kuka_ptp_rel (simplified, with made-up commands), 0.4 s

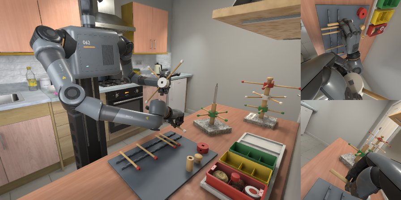R joints 41 10 -60 58 -84 33 119, 481 213 93, -3 35 -94, 21 92 34, 2, tips 16 38 123, 24 57 125, 6 57 124, -13 42 57. L joints -30 29 11 119 -72 66 -83, 402 200 314, 44 -80 40, -20 35 92, 45, tips 17 -12 124, 26 -74 124, 6 -74 125, -14 -43 56. Torso joints 832. Base. Camera 872 -457 474, -62 72 -30, 76 65 0

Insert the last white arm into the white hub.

R: PTP_REL {A1 -6.63, A2 6.02, A3 9.14, A4 10.27, A5 10.38, A6 3.69, A7 -3.19}
R: GRIP(0.0)
L: GRIP(30.5)
